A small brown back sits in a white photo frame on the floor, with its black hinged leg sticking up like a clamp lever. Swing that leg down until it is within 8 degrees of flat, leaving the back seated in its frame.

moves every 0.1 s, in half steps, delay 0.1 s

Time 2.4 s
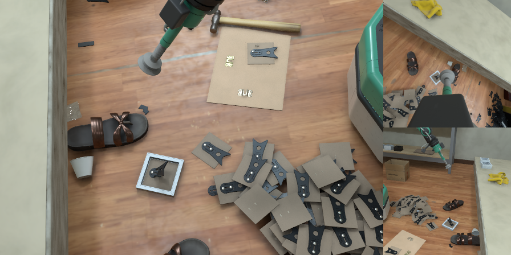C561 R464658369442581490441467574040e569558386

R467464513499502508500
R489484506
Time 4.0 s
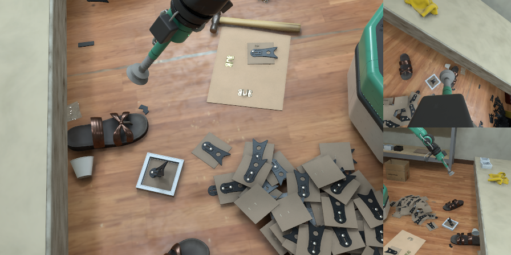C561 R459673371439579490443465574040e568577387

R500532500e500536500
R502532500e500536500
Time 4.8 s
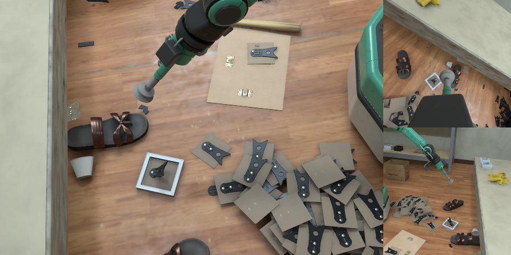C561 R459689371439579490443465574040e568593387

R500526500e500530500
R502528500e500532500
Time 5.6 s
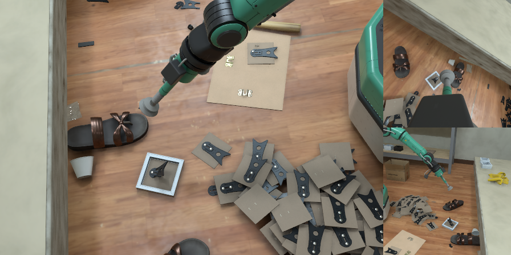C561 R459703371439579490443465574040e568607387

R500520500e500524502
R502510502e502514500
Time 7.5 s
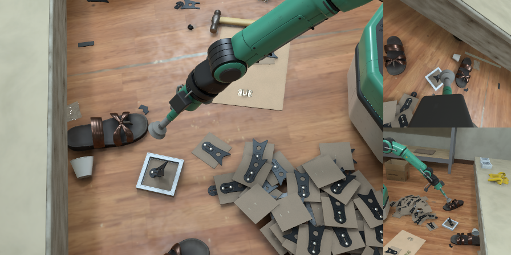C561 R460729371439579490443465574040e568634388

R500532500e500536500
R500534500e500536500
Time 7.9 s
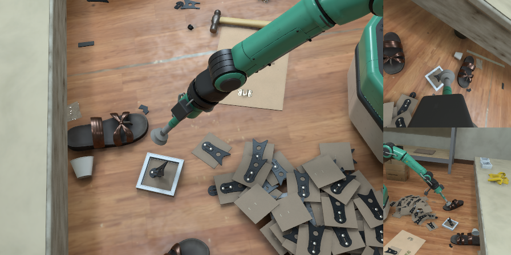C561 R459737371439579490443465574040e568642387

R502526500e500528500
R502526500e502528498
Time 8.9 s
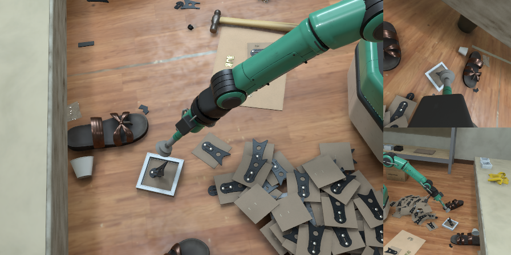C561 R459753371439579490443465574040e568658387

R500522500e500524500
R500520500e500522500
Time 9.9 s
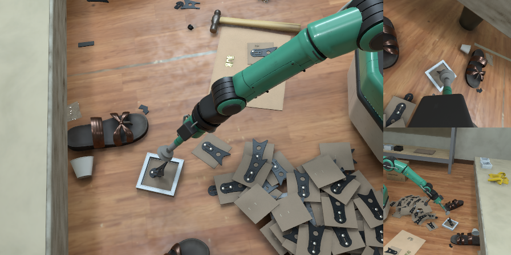C561 R460759371439579490443465574040e569664388

R470516495498500512500
R459534493497500518500
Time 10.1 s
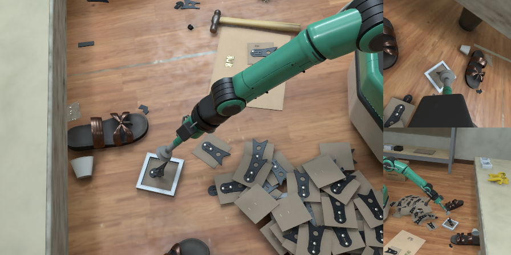C561 R457760370436576490444464575040e568668387

R466542494496500522500
R478542496496500522500
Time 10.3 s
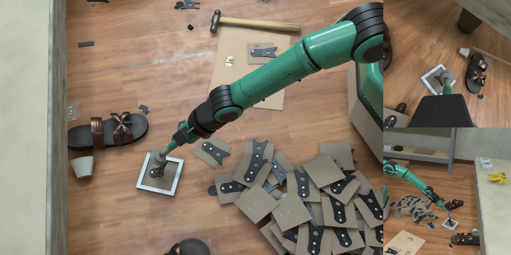C561 R453765369431571489447461575040e568676387

R486540498497500520500
R494538499497500516500
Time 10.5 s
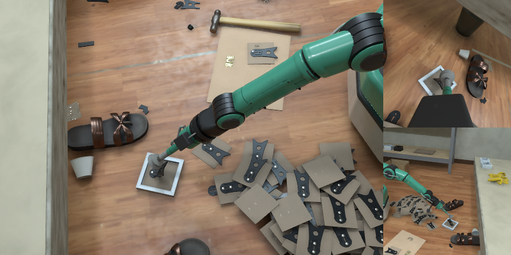C561 R451770369426566488450458576040e569683388

R500532498
R505528495499500504500
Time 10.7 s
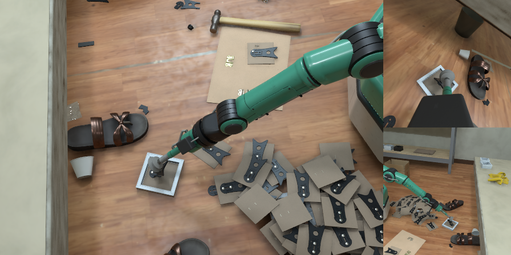C561 R451774369424564488451457576040e570689388

R507522493
R512520492
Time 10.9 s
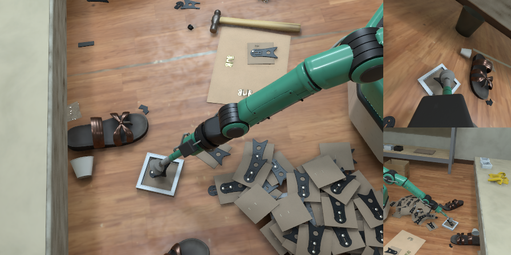C561 R452776368424563488452456576040e571691387

R514520492
R514518492
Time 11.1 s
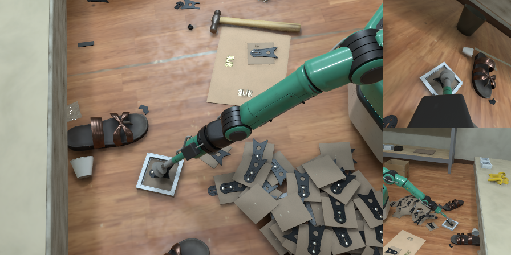C561 R453778368424563488452456576040e571691387

R511518494
R507514497
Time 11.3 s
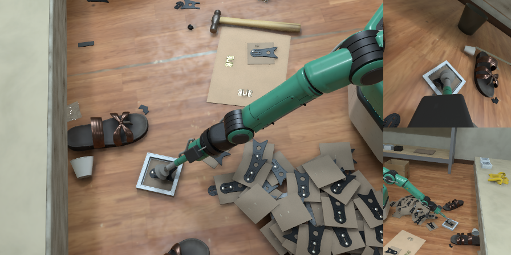C561 R455781367424563488452456576040e570691386

R503512496
R501510496
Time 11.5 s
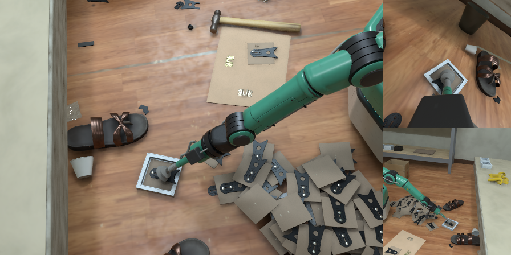C561 R455782366424563488452456576040e570692386

hold
hold
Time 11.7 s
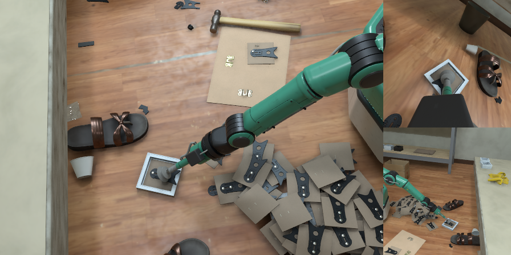C561 R455783366423563488452456576040e570692386

hold
hold
R500484500
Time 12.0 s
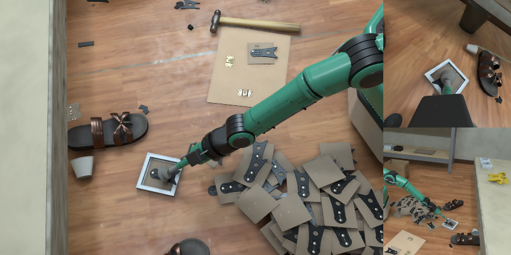C561 R455783366424563488452456576040e570692386

R500466500
R504440501
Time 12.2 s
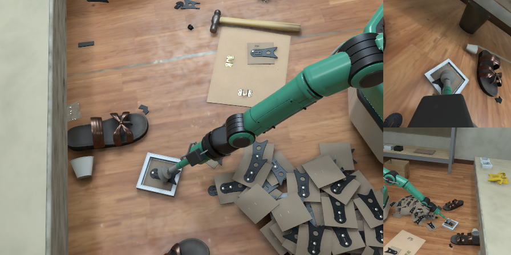C561 R455781366424563488452456576040e570688386

R512422502
R518410503
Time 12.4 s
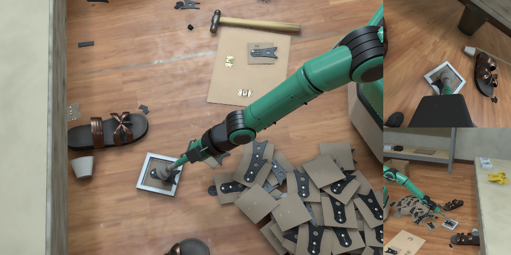C561 R455777366424563488452456576040e569684386

R523412506
R523424506
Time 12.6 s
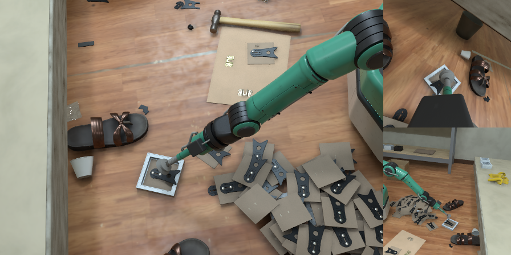C561 R458764367423563488452456576040e570667386

R520442503e520446503
R510470502
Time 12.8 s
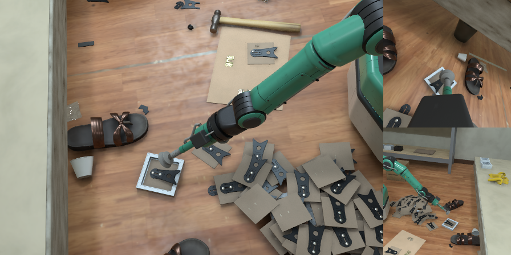C561 R461757367423563488452456576040e572660386

R502488500
hold
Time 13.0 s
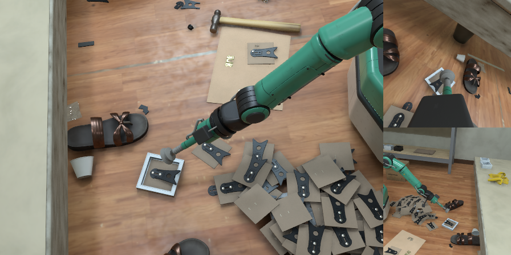C561 R461755367423563488452456576040e573659386

hold
hold
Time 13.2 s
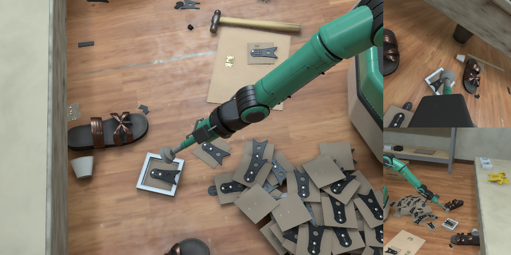C561 R461755367424563488452456576040e573659386

hold
hold
R500496500
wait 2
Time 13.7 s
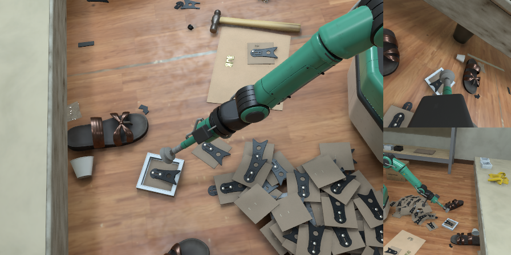C561 R461754367424563488452456576040e573659386

hold
hold
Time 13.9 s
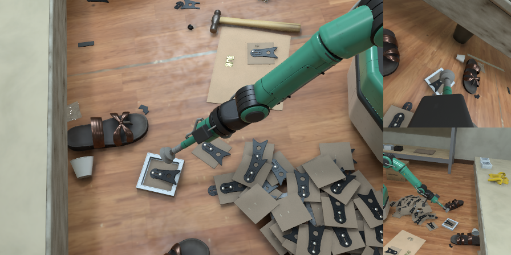C561 R461754367424563488452456576040e573659386

hold
hold
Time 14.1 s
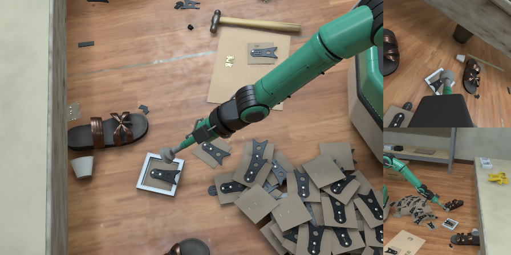C561 R461754367424563488452456576040e573659386

hold
hold
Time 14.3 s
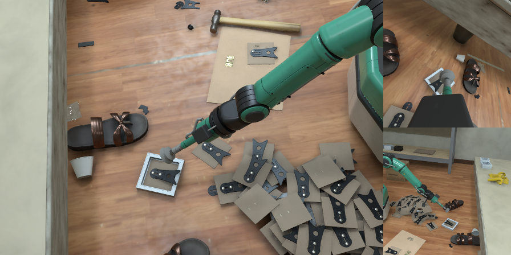C561 R461754367424563488452456576040e573659386

hold
hold
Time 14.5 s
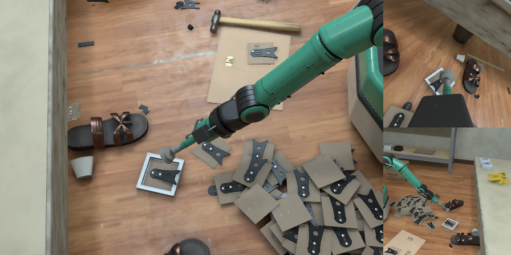C561 R461754367424563488452456576040e573659386

done
